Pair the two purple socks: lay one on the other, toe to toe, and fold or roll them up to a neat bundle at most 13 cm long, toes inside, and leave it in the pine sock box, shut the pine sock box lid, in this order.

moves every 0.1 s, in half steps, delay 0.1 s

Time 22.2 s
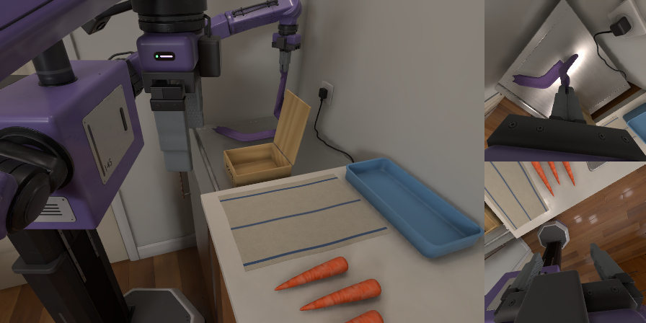C533 R485544330500600500499500400094e435525273 L543580532500600500579500439004e466544504

hold
hold
hold
hold
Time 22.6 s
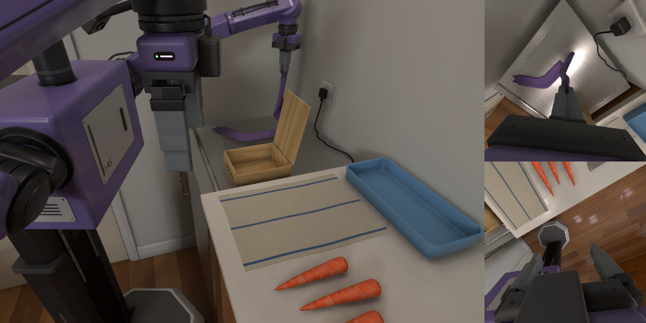C533 R485544330500600500499500400094e435525273 L543580532500600500579500439004e466544504

hold
hold
hold
hold
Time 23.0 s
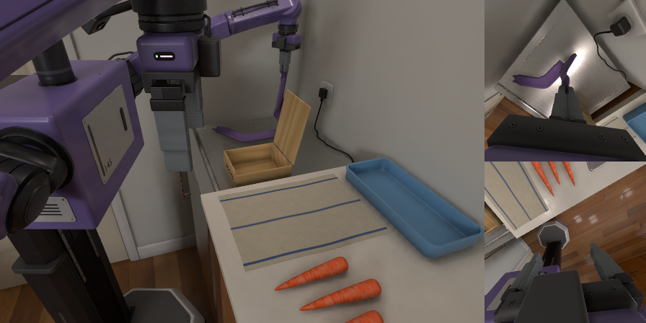C533 R485544330500600500499500400094e435525273 L543580532500600500579500439004e466544504

hold
hold
hold
hold
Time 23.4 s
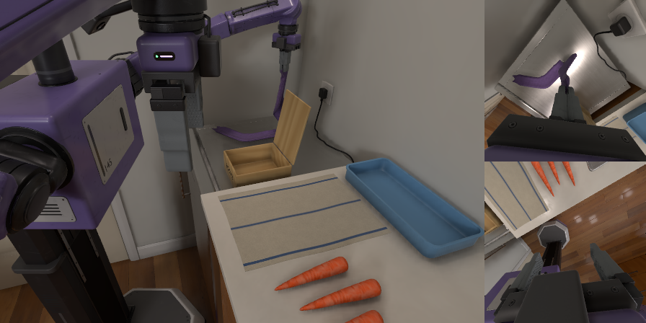C533 R485544330500600500499500400094e435525273 L543580532500600500579500439004e466544504

hold
hold
hold
hold
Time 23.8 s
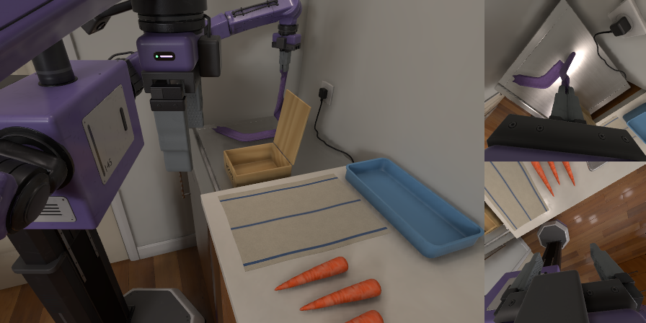C533 R485544330500600500499500400094e435525273 L543580532500600500579500439004e466544504

hold
hold
hold
hold
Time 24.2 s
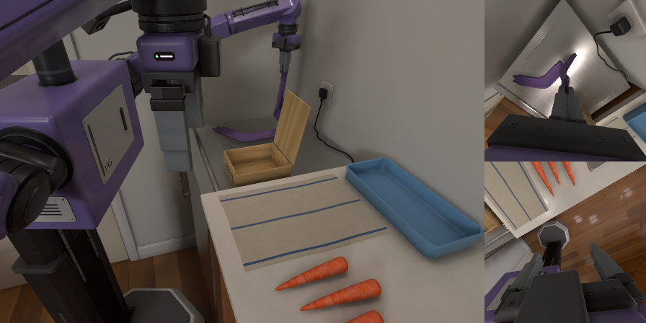C533 R485544330500600500499500400094e435525273 L543580532500600500579500439004e466544504

hold
L497502497
L484518485
L465538473
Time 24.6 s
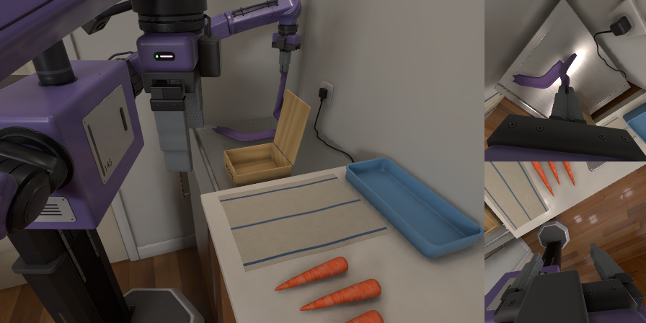C533 R485544330500600500499500400094e435525273 L543581532500600500579500439004e465544506

L444548463
L430546464
L420540468
L416536470
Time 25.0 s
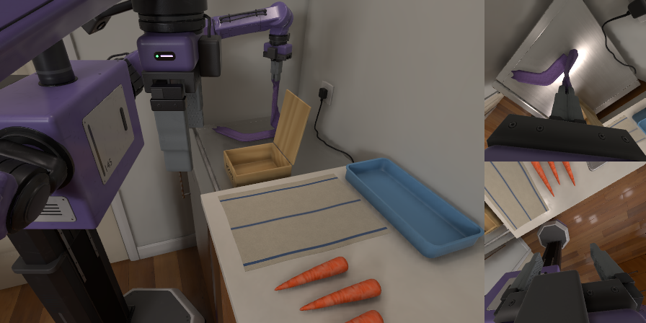C533 R485544330499600500499500400094e435525273 L533588526500600501579500439004e453547515

L413536473
L414540477
L420552485500500506500
L428564492505500510500
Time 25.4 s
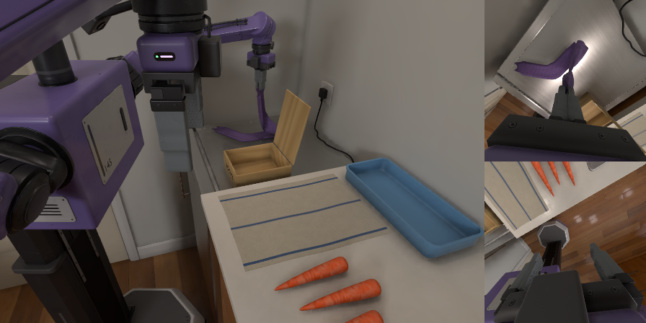C533 R485544330499600500499500400094e435525273 L517596521500600501579500439004e434556525

L438574499507500513500
L445580503509500514500
L449584507509500514500
L449582510510500515500
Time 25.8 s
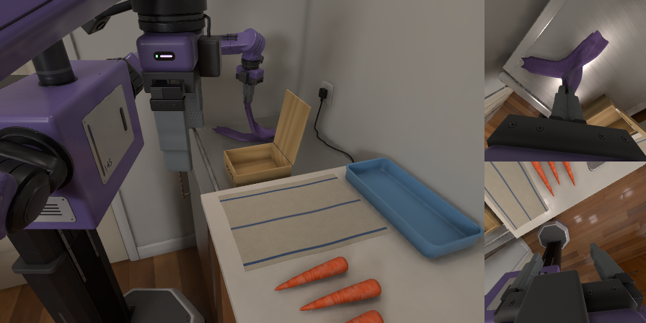C533 R485544330500600500499500400094e435525273 L507609521494600505579508439004e428561526

L450574518512500517500
L451566525512500517500
L451558534513500518500
L453552538515500519500
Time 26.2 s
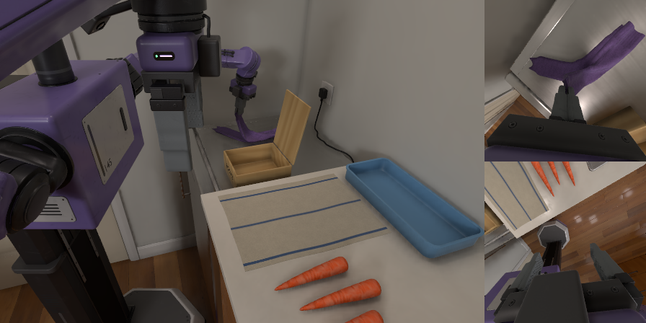C533 R485544330500600500499500400094e435525273 L497623526482598513577522440004e423565527

L453548541516500521500
L455546542515500519500
L453544544515500519500
L453544544516500518500
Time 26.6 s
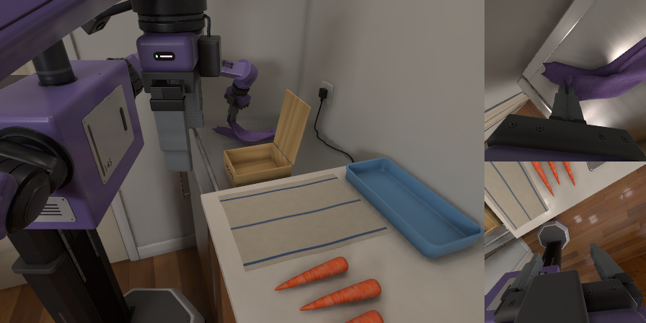C533 R485544330500600500499500400094e435525273 L490631532472594521574535443004e423566527

L453544544518500519500
L456542541516500518500
L467524529510500512500
L478504518504500507520
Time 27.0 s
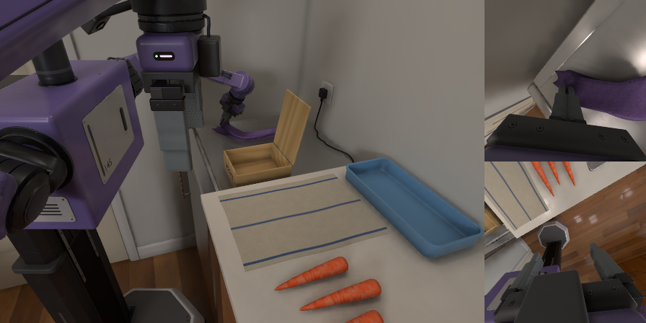C533 R485544330500600500499500400094e435525273 L482639540461587530569549447004e422567527

L486490512499500499500
L488488510496500493535
L489492509485500481500e445514500
L487498507476500470500e428526495
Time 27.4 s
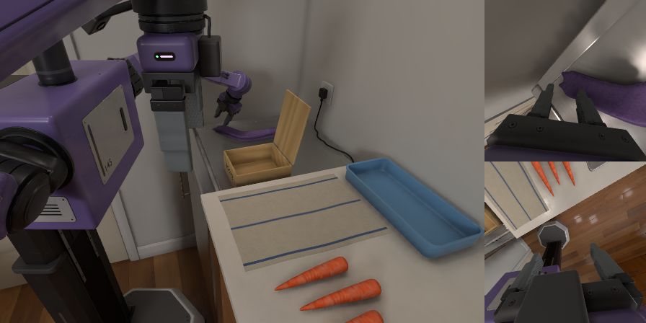C533 R485544330500600500499500400094e435525273 L479638542462588529570547446044e419569527

L486500509471500461500e412538488
L488500510468500458506
L489500509468500458500
L490502507469500460500
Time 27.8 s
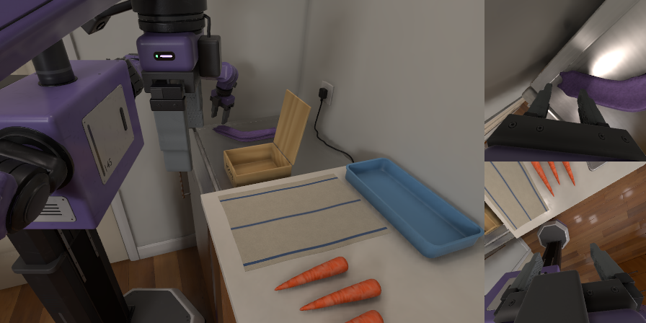C533 R485544330500600500499500400094e435525272 L476637544487599509578515440050e401577524

L493500504479500472500
hold
L500500500
hold
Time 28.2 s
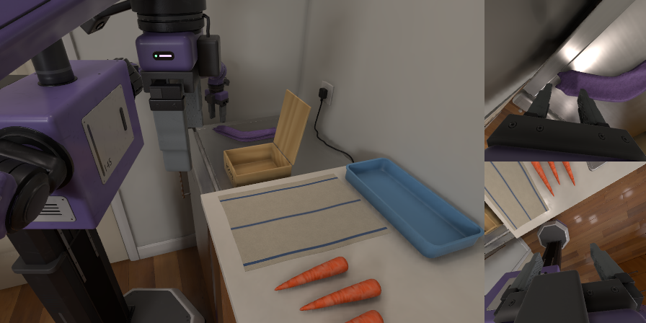C533 R485544330500600500499500400094e435525272 L476637545500600500579500439050e395581521

L501500499500500500500
L500504500499500499500
L499522501496500493500
L497542503490500488500
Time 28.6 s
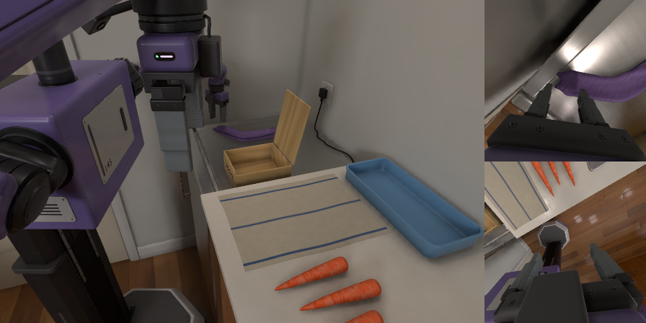C533 R485544330500600500499500400094e435525272 L476638545500600500579500439050e395581521

L496550502491500489500
L499544501494500492500
L500536500e498518493
L500532500
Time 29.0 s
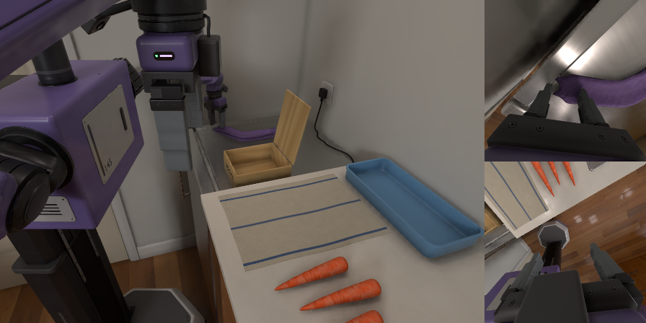C533 R485544330500600500499500400094e435525272 L475646545506600495579492439050e393584520

L504520496
L505510494500500500490
L510504493
L511504491500500500481
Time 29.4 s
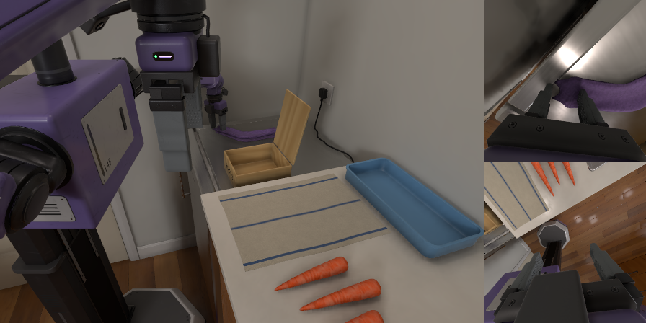C533 R485544330500600500499500400094e435525272 L476649544507600495579492439041e394586519

L514502491
L511502491500500500490
L511502491
L510504493500500500490
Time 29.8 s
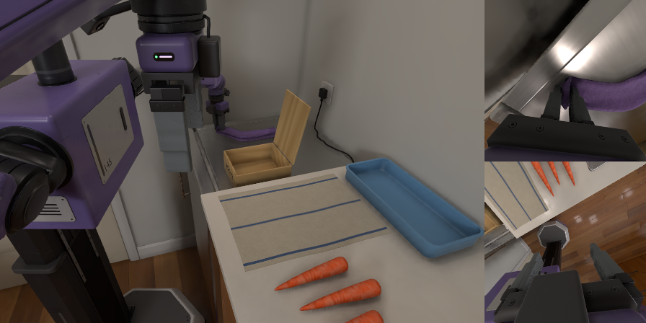C533 R485545330500600500499500400094e435525272 L478649543507600495579492439019e395585520

L511504491
L510504493499500501495
L507504496499500501495
L506500497500498503500
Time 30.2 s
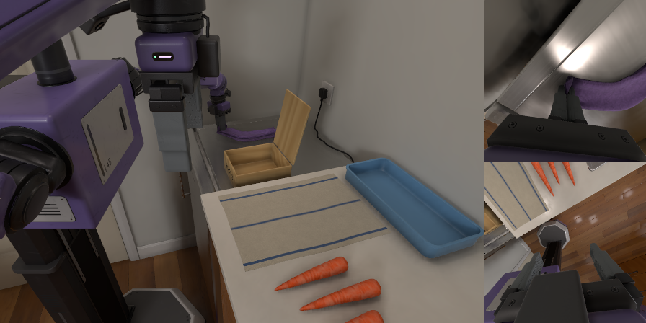C533 R485544330500600500499500400094e435525272 L480649542507600495579492439005e396585520

L510482495503492508500
L517462491508486515500
L528450488512480525500
L533450482514476532500
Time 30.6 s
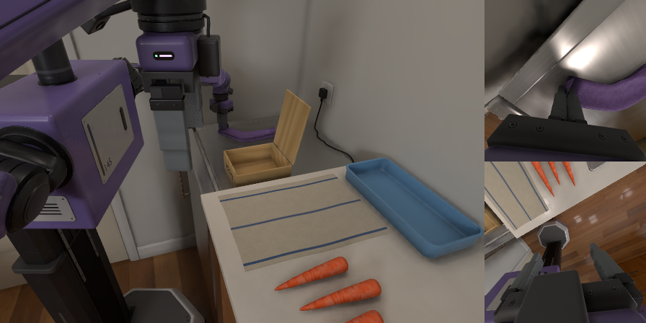C533 R485544330500600500499500400094e435525272 L482644540499600499583500445005e401580523

L540458480517472535500
L543468478515470536500
L546480477517470535500
L547490476517470535500
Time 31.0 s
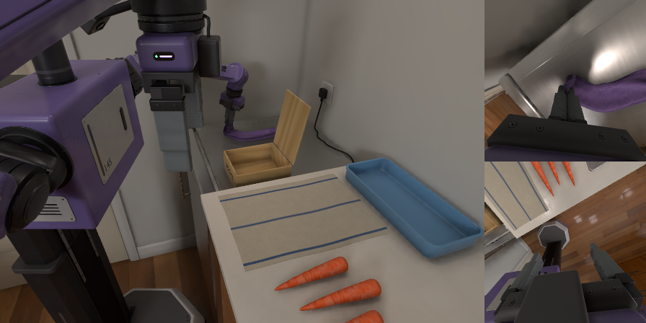C533 R485544330500600500499500400094e435525272 L489638537479598505589521459005e415570527

L547504476514474532500
L546514477514476529500
L546520477512478525500
L542520479512480522500
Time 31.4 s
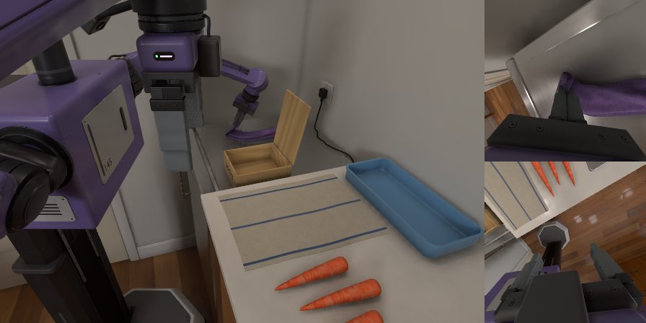C533 R485544330500600500499500400094e435525272 L497639533459591508588542476005e439560524

L529514484508486515500
L517506491
L511496497
L517488497500500500515
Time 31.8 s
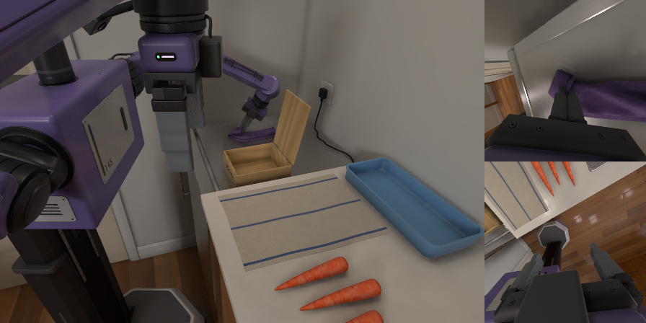C533 R485545330500600500499500400094e435525272 L502641530450586509585550485005e454558517

L531478496
L545474493500498497515
L559474498503490489500
L571478504502478477503
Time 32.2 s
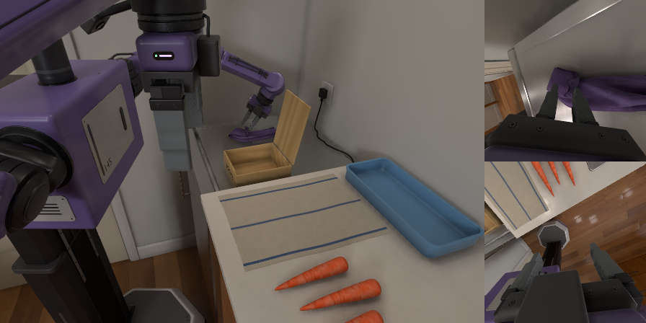C533 R485544330500600500499500400094e435525272 L510637530452587508586549487029e459557513

L581484510503468467500
L587488513503464462500
L590490516503462459500
L591490517503460459506
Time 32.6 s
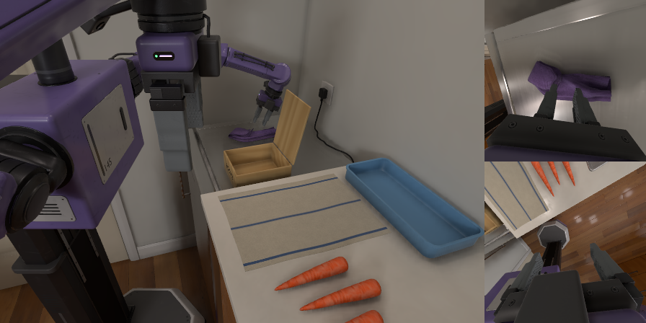C533 R485544330500600500499500400094e435525272 L523635531467595502595532504032e463557511

L592490519502460458500
L585490517503462459500
L560492512502474472500
L530494506501486484500
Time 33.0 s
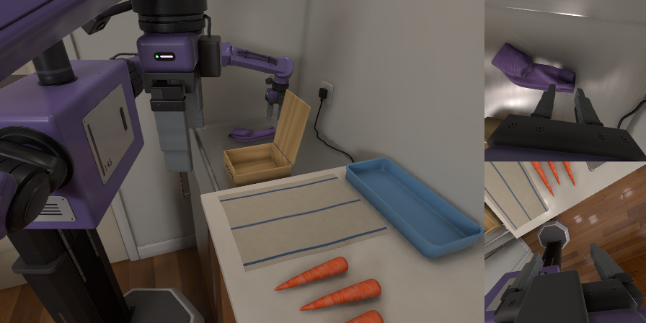C533 R485544330500600500499500400094e435525272 L538633534492600498596509527038e466558508

hold
hold
hold
L494522497e497510506
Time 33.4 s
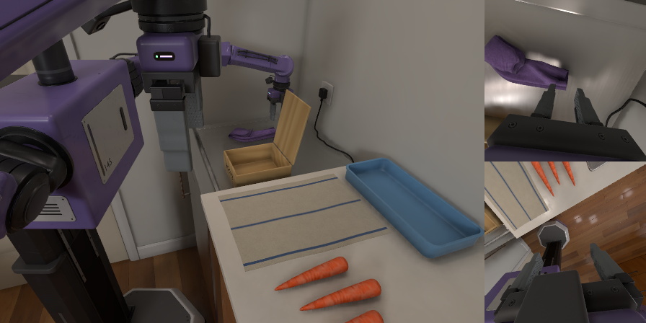C533 R485544330500600500499500400094e435525272 L540633535496600498595505531038e466558508

L490542496501500501500e495518506
L486560495500500503500
L486560495
L486554495
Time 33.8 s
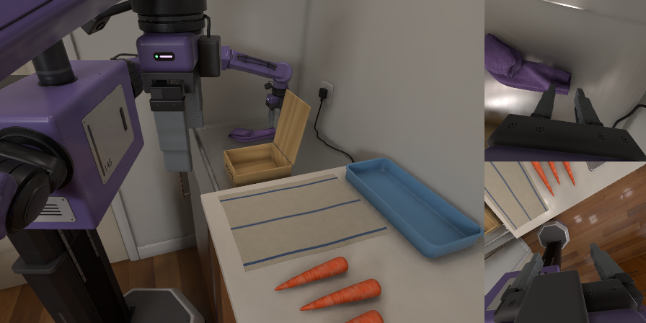C533 R485544330500600500499500400094e435525273 L539641534494600498595506531038e466562508

L490546496
L494538497
L496530499
L494518497
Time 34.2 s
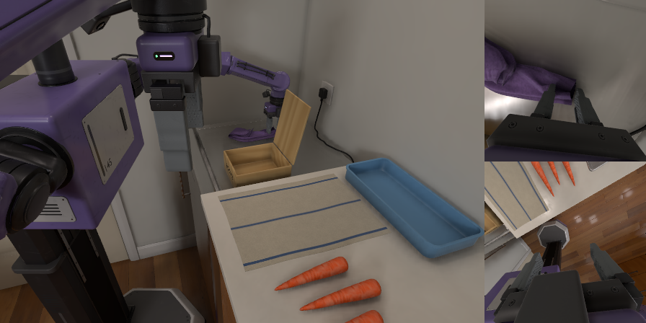C533 R485544330500600500499500400094e435525273 L537649533494600498595506531038e466565508

L491508497499500501491
L489506497
L489506497500500500490
L489506497
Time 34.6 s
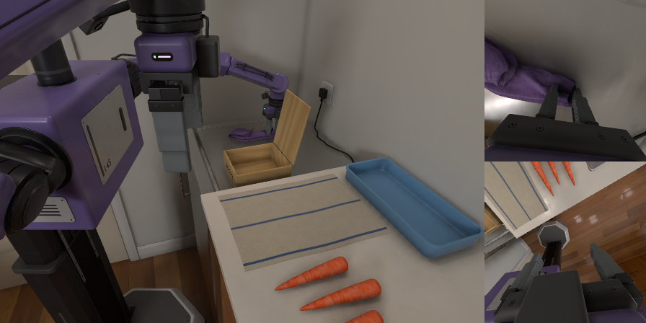C533 R485544330500600501499501400094e435525272 L536649533494600498595507531020e465564509

L489508497500500500490
L486508498
L489508497500500500495
L490508499500500500495
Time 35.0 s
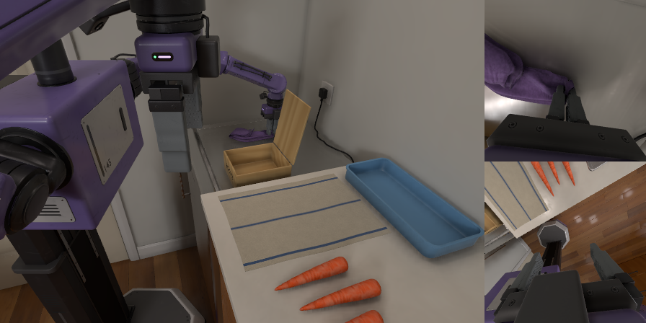C533 R485544330500600501499501400094e435525272 L534649532494600498595506531005e463563511

L494508500
hold
hold
L499508501500500503490
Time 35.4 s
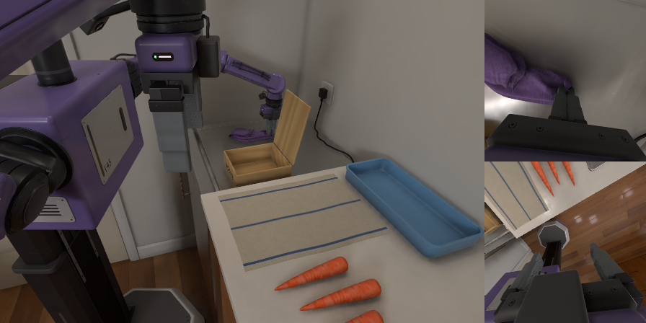C533 R485544330500600501499501400094e435525272 L533649532495600498595506531005e462562512

hold
hold
L496504502500502497500
L487484502501508490500
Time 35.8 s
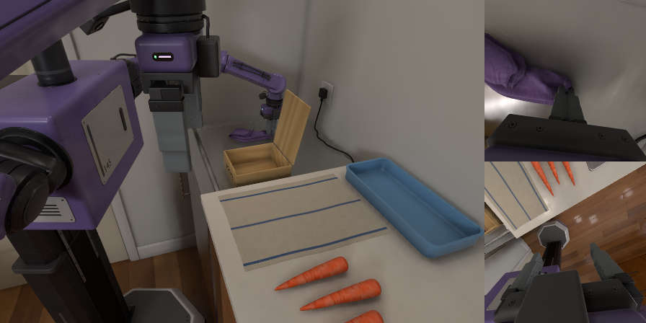C533 R485544330500600501499501400094e435525272 L533649532494600498595506531004e462562511

L476460502501514479500
L465444500501518470500
L456440497500520465500
L446450496502522463500
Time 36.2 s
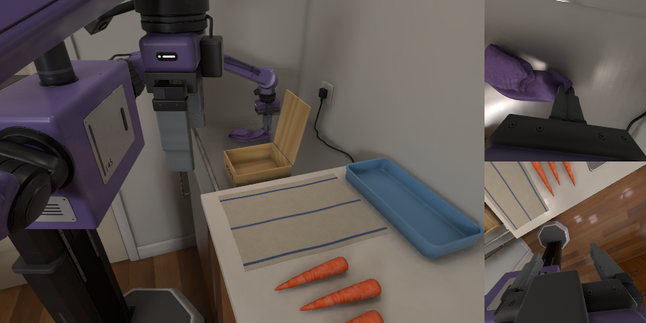C533 R485544330499600500499500400094e435525273 L529642532507600499597493523004e450558519

L442462495502524460500
L438474493502526458500e337578522
L435482493502526458500e343586500
L431492498504526457500
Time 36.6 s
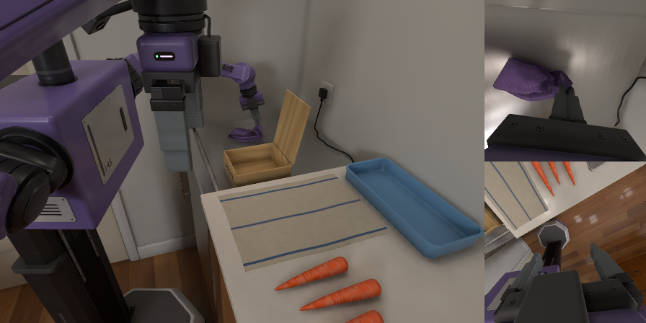C533 R485544330499600500499500400094e435525273 L519635531532595497595469508004e422567527

L432502496503526459500
L435516496502524460500
L440524496502522463500
L450534497502518472500
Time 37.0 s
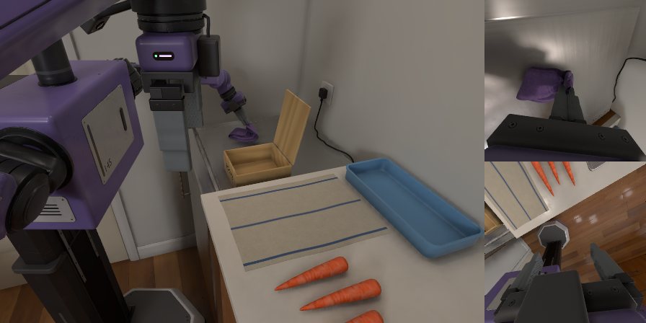C533 R485544330500600500499500400094e435525273 L506636530554584493584446493004e397581522

L463534498501512479500
L479526499501508487500
L490512499
L494498500
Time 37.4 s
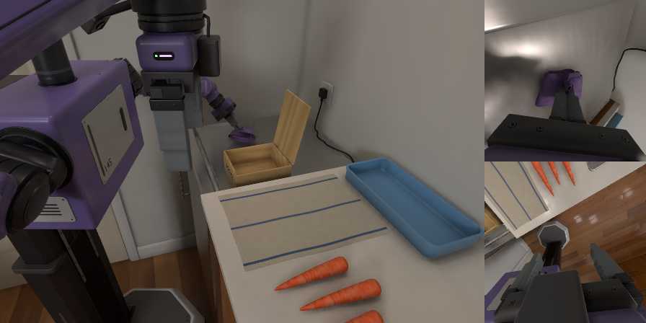C533 R485544330500600500499500400094e435525273 L500641530563577489575436487004e385590514

L490488502500500500510
L483480503
L479474505499500501513e483502489
L475462504
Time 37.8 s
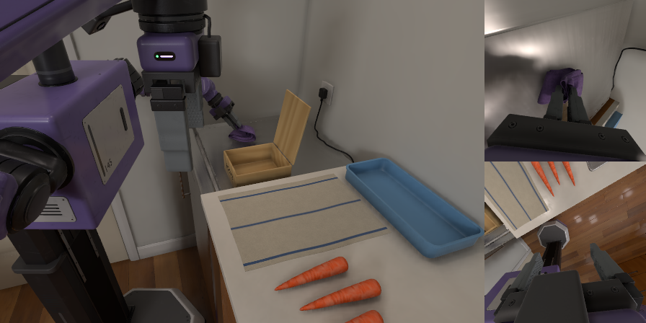C533 R485544330500600500499500400094e435525273 L498639530563577489575436487026e383589513

L475454504500500506509
L487462502503500520500
L504474498507500537514
L523484497510500551500
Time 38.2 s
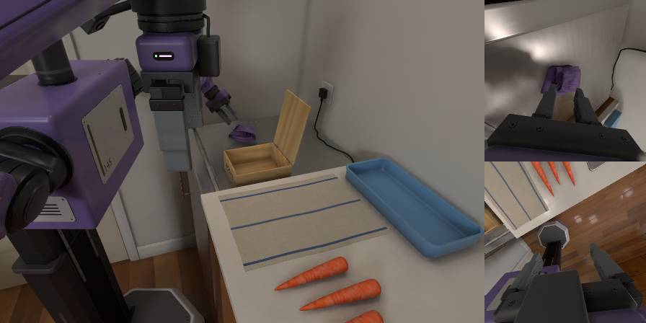C533 R485544330500600500499500400094e435525272 L494632531558581490580441486048e381587513

L532488495510500556515
L535490495510500556500
L534488493509500555529
L532486495510500553500
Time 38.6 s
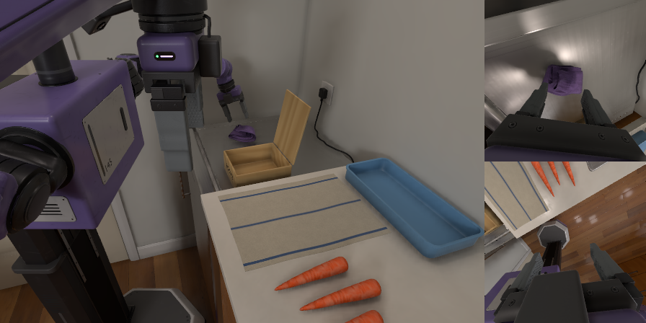C533 R485544330500600500499500400094e435525272 L500630530528596495595472484079e398574524

L531484493510500551500
L524490495508500535500
hold
L500500500502500504500
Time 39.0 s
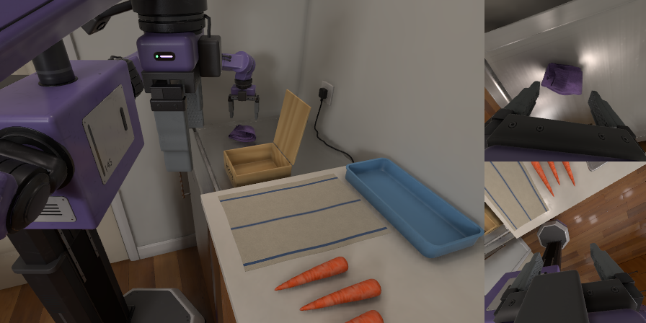C533 R485545330500600500499500400094e435525272 L505628529500600500599500483093e421565527

hold
hold
L500500500
hold
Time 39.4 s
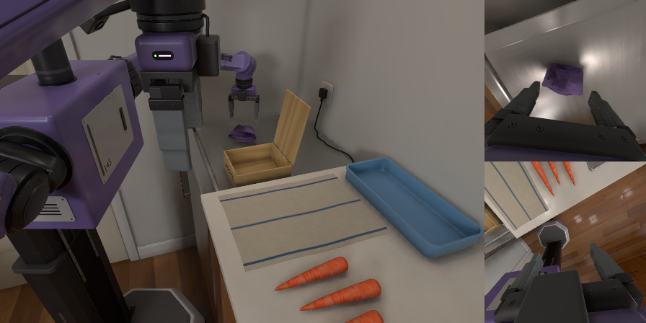C533 R485544330500600500499500400094e435525272 L505628529500600500599500483093e421565527

L503500500
L503498500
hold
hold
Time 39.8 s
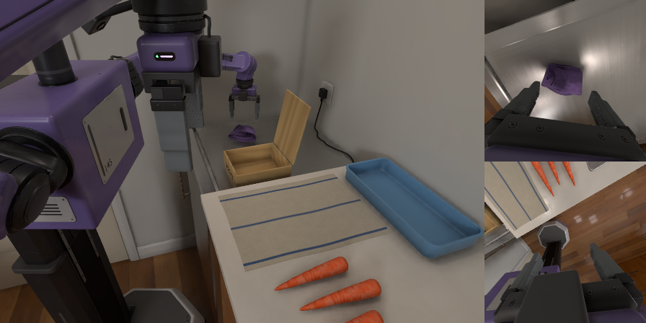C533 R485544330500600500499500400094e435525272 L505628529500600500599500483093e421565527

hold
L494526497
L490552496
L489572497
L493572499
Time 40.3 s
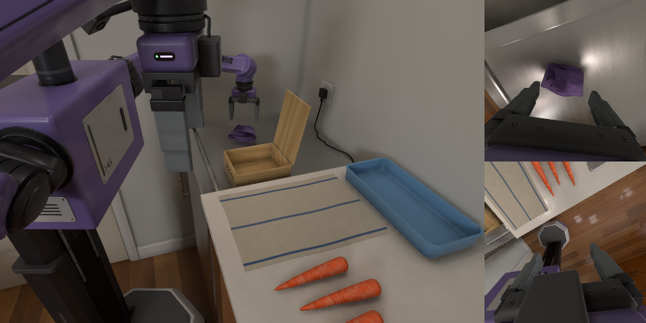C533 R485544330500600500499500400094e435525272 L504633529500600500599500483093e421566527

L496570499
L497566500
L500554500
L500540500
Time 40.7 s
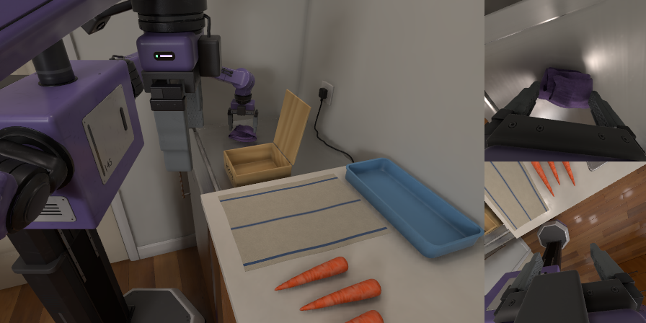C533 R485544330500600500499500400094e435525272 L503644529500600500599500483093e423566527

L499522499
hold
L499512501500500503497
hold
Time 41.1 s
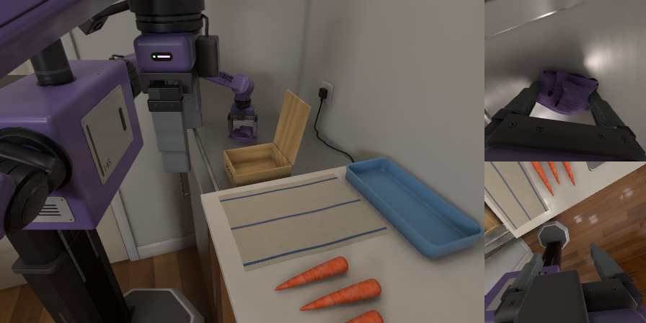C533 R484544330500600501499501400094e435525272 L504648529501600500599499483093e424566527

L499512501500500503497
hold
L496512502500500503497
hold
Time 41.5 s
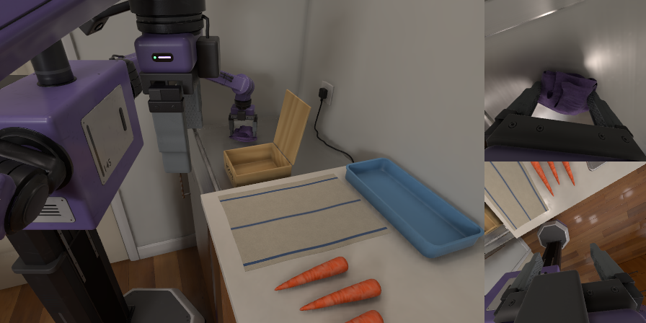C533 R485545330500600501499501400094e435525272 L504648528501600500599499483088e424566527

L497512503500502503497
hold
L497512503500500503497
hold
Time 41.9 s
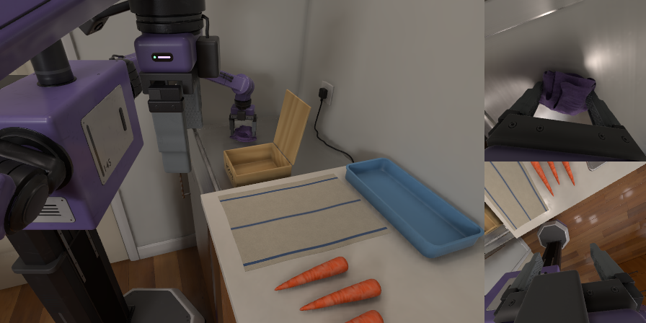C533 R485544330500600501499501400094e435525272 L504648528501600500598499482083e424566527

L497512503500500503497
hold
L497512503500500503497
hold
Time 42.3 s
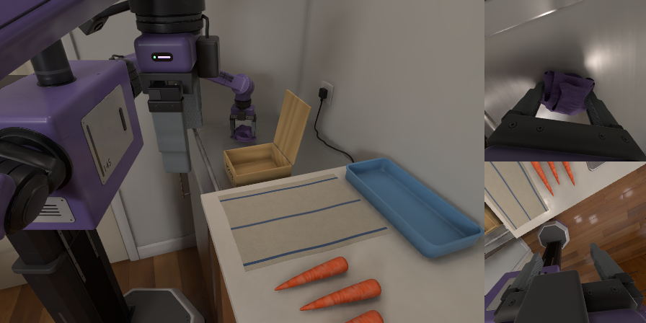C533 R485544330500600501499501400094e435525272 L504648528501600500598499482076e424566527

L496512502500500503497
hold
L497512503500500503497
hold
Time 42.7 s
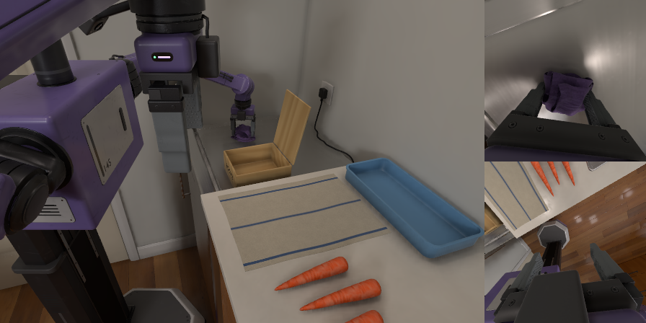C533 R485544330500600501499501400094e435525272 L504648528501600500598499482073e424566527

L497512503500500503497
hold
L497512503500500503497
hold
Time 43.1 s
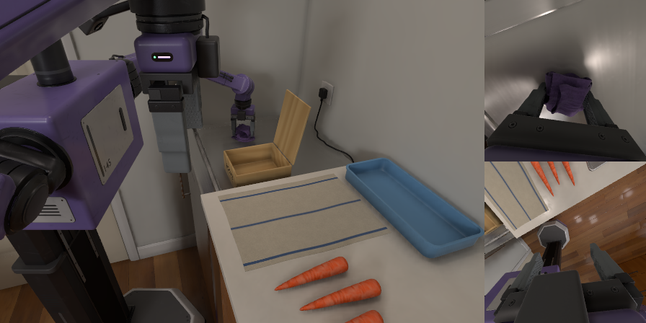C533 R485544330500600501499501400094e435525272 L504648528501600499598499482068e424566527

L497512503502500504497
hold
L494512503501500501497
hold
